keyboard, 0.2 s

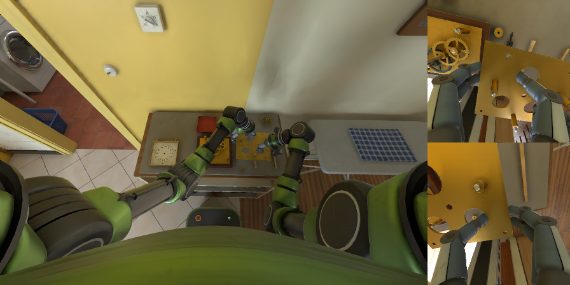R 283 790 345, -1 100 1, 98 2 -18, 33, tips 0 -26 145, 12 24 146, -12 26 147. L 154 790 423, -1 100 0, 100 1 9, 58, tips 0 38 146, 12 -36 147, -12 -39 147. Base. Head 0 63. Camera 953, 0 89 45, 100 0 0

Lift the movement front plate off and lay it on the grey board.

R> d40 f24 w1 q3 x15 L> d35 f24 s7 q3 x15
